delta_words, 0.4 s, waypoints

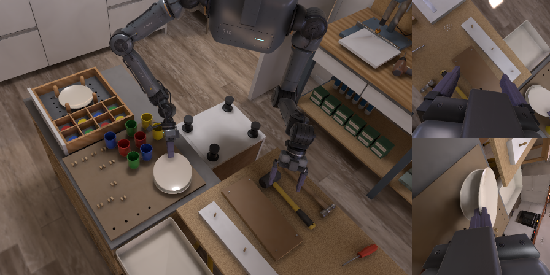R -18 1336 949, 14 71 -69, 15 -71 -69, 5. L 418 1087 672, -12 87 -49, -97 -1 22, 94. Camera 1443, 9 78 62, 99 -11 0

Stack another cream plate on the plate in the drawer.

R left 24 up 66 away 10 cw 3 close 5 L right 0
